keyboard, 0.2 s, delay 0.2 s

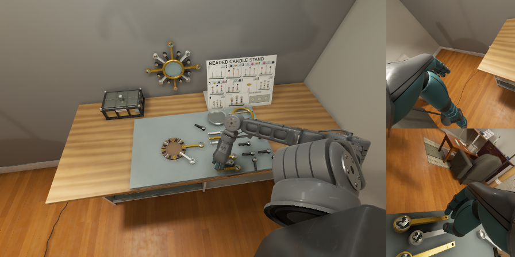R 133 752 341, -1 100 0, -48 0 -88, 16, tips 15 31 124, 24 62 125, 6 62 125, -10 40 66. L -404 373 -37, 0 100 0, 93 0 -38, 96, tips 15 12 123, 21 -106 124, 4 -106 125, -13 -107 122. Base. Head -68 54. Camera 815, 0 81 59, 100 0 0

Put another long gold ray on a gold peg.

R> d9 f2 s3 q12
